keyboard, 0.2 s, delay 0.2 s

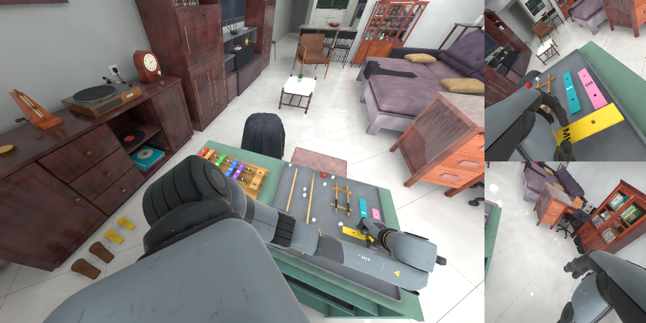R 488 211 -389, 0 100 0, 88 0 47, 96, tips 17 -13 122, 29 106 123, 6 107 125, -18 107 121. L 470 644 222, 0 100 -1, -19 -1 -98, 10, tips 17 -27 108, 25 -63 109, 6 -45 63, -14 -43 57. Base. Head 62 46. Camera 682, 0 72 70, 100 0 0

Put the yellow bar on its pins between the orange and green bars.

L> a33 r6 w20 q5 x10
